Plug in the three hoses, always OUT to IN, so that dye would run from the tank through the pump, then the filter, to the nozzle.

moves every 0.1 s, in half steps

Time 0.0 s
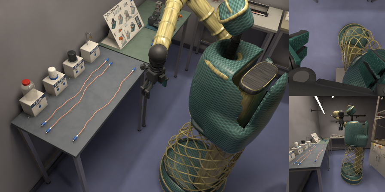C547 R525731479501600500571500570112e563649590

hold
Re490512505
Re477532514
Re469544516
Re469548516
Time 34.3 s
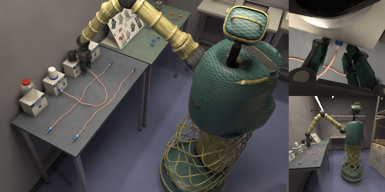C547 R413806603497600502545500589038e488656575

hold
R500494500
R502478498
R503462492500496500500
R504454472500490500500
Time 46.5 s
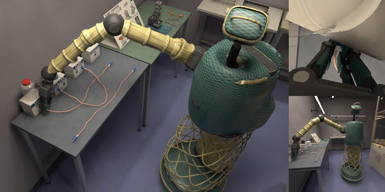C547 R364807509479591465541541581014e471681549

hold
hold
R502498500
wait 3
R502498498500500500524
hold
hold
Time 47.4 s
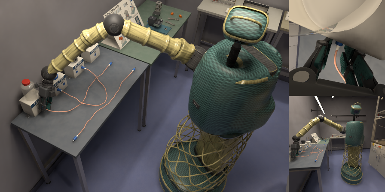C547 R364807509479591465541541581038e471681548

hold
R502494502
R507480508
R515464515502502502500
R532454528504510500500
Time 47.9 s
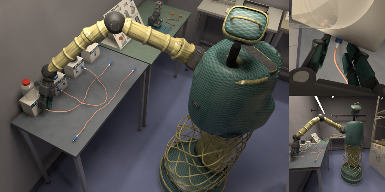C547 R365803511478591466542541581038e473677550

R547456541504516498500
R560466556506524496500
R569478569508530495500
R570486577508532493500
R568492583508534493500
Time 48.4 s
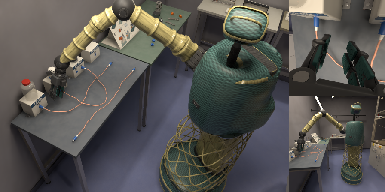C547 R382795527474593476561535571038e484658551

R564496586508534493500
R561498588507534491500
R557498590507532491500
R557500592505532492500
R557502592505532490500
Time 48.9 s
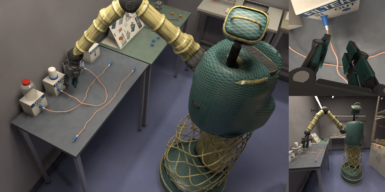C547 R399794550474596489582528550038e492647551

R557500592505534490500
R557500590505534492500
R559500590505532492500
R557500590503532490500
R557502592503534490500
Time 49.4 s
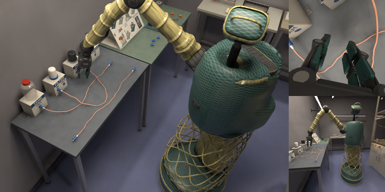C547 R416794575481598499596519522038e497642551

R557502592503534490500
R557500590503532490500
R557500590501532490500
R557500590501532490500
R559502592501534490500
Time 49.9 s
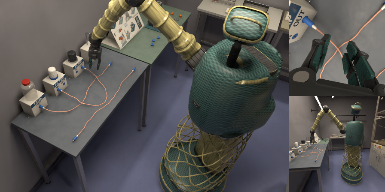C547 R432794600490599504599510492038e497642554

R557504588499534492500
R557508588499532492500
R558514586499532490500
R552522576499530490500
R543530561499526492500
